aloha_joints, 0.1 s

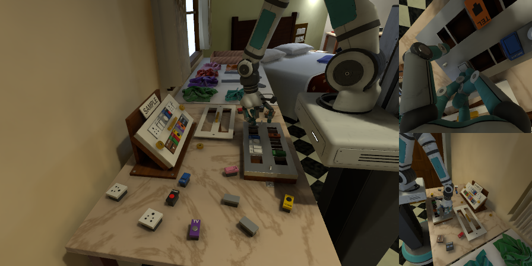R joints 37 20 138 -13 32 -26, 289 -211 849, -19 -1 -98, 98 2 -19, 35, tips 0 -59 147, -20 7 91, 7 3 143, -9 4 143, 14 4 117. Torso joints 670. Base. Camera 378 646 1294, 17 -84 -51, -98 -17 -5
[0.645, 0.351, 2.400, -0.235, 0.555, -0.460, 0.22, 0.000, -0.059, 0.147, -0.020, 0.007, 0.091, 0.007, 0.003, 0.143, -0.009, 0.004, 0.143, 0.014, 0.004, 0.117, 0.670, 0.000, 0.000, 0.000]

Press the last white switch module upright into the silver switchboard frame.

[0.644, 0.391, 2.403, -0.249, 0.520, -0.438, 0.29, 0.000, -0.060, 0.147, -0.020, 0.007, 0.093, 0.008, 0.011, 0.146, -0.008, 0.020, 0.150, 0.017, 0.005, 0.113, 0.669, 0.000, 0.000, 0.000]
